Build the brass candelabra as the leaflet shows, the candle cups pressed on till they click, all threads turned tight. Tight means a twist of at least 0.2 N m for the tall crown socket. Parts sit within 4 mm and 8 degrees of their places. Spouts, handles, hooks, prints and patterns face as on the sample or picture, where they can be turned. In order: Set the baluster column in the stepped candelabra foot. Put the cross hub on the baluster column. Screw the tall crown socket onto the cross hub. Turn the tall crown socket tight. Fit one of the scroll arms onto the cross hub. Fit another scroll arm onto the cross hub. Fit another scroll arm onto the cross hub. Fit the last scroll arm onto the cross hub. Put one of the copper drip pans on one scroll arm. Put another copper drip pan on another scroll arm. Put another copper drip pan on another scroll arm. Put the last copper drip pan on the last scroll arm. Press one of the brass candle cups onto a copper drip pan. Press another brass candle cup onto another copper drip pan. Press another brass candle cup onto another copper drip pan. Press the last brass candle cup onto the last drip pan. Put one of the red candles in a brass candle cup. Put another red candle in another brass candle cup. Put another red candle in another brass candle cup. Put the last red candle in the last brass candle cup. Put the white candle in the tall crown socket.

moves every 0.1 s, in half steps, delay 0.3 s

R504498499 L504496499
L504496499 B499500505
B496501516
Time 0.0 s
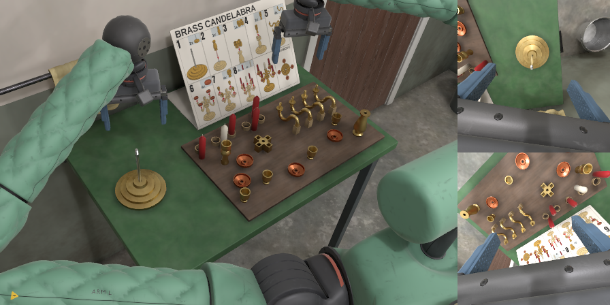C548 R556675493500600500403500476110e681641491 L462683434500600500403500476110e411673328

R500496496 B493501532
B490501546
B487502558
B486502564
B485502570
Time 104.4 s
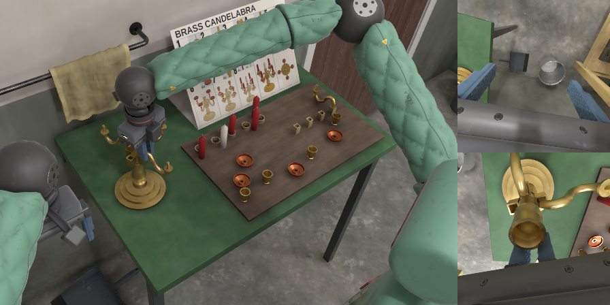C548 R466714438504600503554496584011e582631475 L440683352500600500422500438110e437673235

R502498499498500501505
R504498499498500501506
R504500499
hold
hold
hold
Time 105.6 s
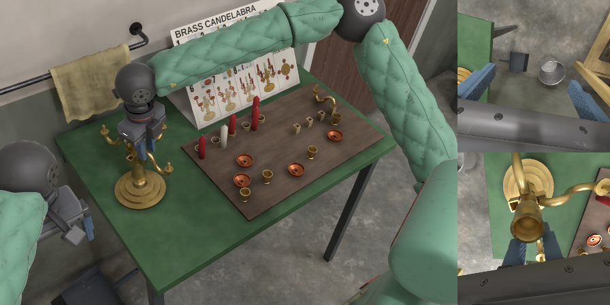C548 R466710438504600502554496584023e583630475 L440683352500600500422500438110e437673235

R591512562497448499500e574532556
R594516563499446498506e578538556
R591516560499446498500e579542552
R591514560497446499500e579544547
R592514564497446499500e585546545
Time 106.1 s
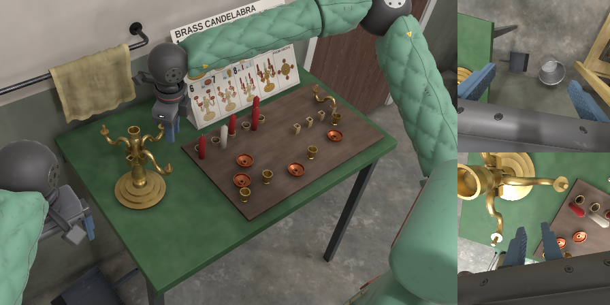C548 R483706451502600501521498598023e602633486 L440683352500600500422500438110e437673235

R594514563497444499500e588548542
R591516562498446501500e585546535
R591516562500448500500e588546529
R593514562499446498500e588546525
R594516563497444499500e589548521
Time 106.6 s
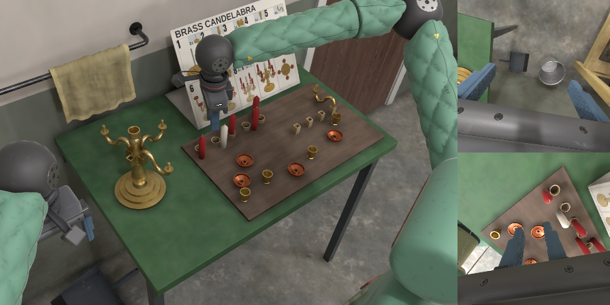C548 R507711468502600501470500595029e628643499 L440683352500600500422500438110e437674235

R591516562497446499500e589548516
R592516564500446500500e589548510
R591514562500444500500e589546505
R591514562500446500500e585544500
R594514563497446499500e586542496
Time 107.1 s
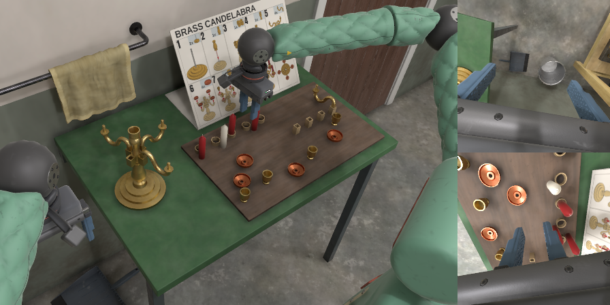C548 R531716485502600500428501570029e655655505 L440683352500600500422500438110e437674234

R594516563497446499500
R592516564500444500500
R594516563500444500500
R594514563500446500500e574536481
R591516562500446500500e571532478
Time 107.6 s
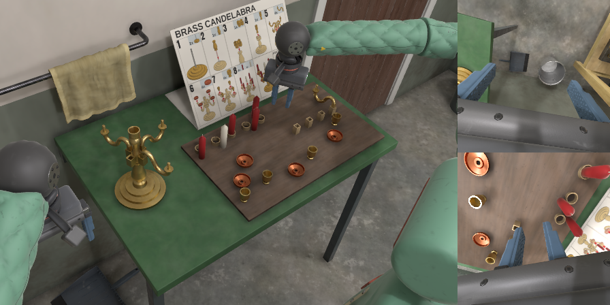C548 R555721502502600500403502526029e681667504 L440683352500600500422500438110e437674234

R591516562500444500500e568534477
R591516562500446500500e566538476
R589518561500448500500e561536475
R585524556500450500500e553534476
R566530546500460500500e538526482
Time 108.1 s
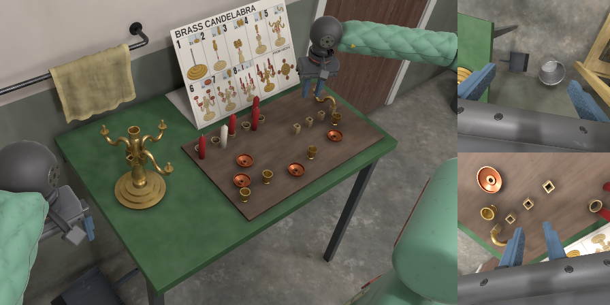C548 R578725517501600500402501480029e704678498 L440683352500600500422500438110e437674234

R542538527500474500500
R519528510502488499500
R507514502
R499500498
R499496498500500500500
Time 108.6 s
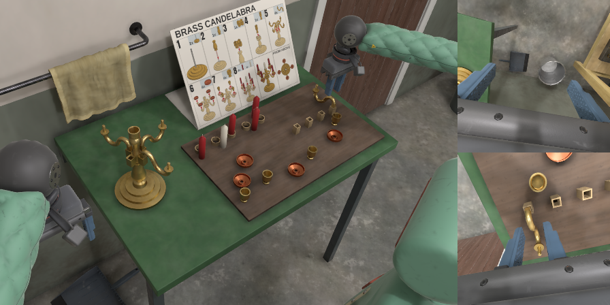C548 R598733532500600500420500440029e718686492 L440682352500600500422500438110e437674234

hold
R499506498
R499520498498500501500
R499528498
R499528498
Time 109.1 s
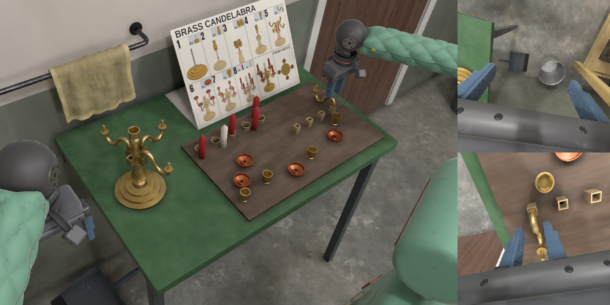C548 R599735533500600500421501438029e719687492 L440683352500600500422500438110e437674235

R501520497
hold
hold
R502496499500500500471
hold
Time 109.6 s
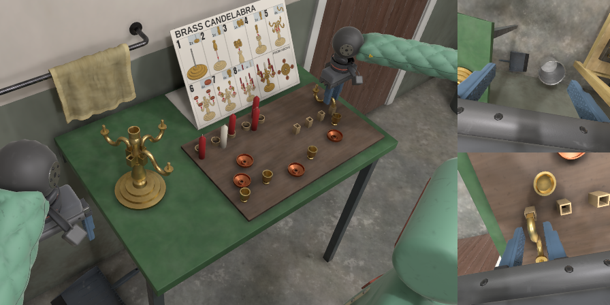C548 R599742533500600499421500438029e719688492 L440683352500600500422500438110e437674235

R499498498
hold
hold
hold
hold
hold
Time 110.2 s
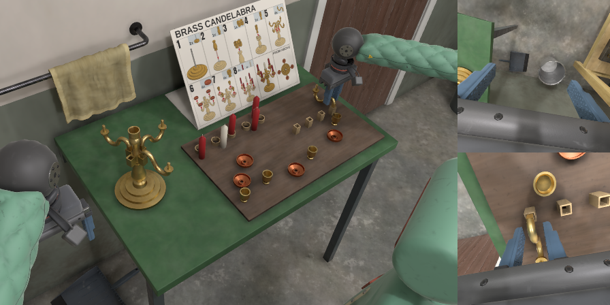C548 R599742533500600499421500438029e718688492 L440683352500600500422500438110e437674235

hold
hold
R502472499
R501446497
R496418495501504502500e487476505
R485404488501510502500e479464508
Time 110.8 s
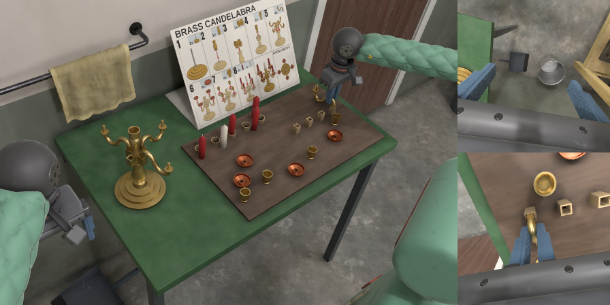C548 R599742533501600499421500438011e718688492 L440683352500600500422500438110e437674235

R462414471502530499500
R438438455499548498500
R419454442500560500500
R416462439500564500500e429456528
R415464438500566500500e424450526
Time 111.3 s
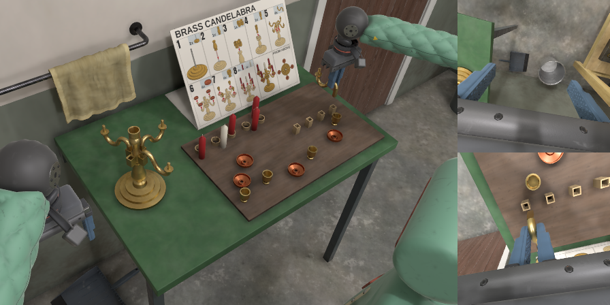C548 R595723530500600500415500447011e715682493 L440682352500600500422500438110e437674234

R415462438501566502500
R416464439501566502500
R416464439500566500500e414456521
R414466440500566500500e410448516
R416466439501566502500e410446510
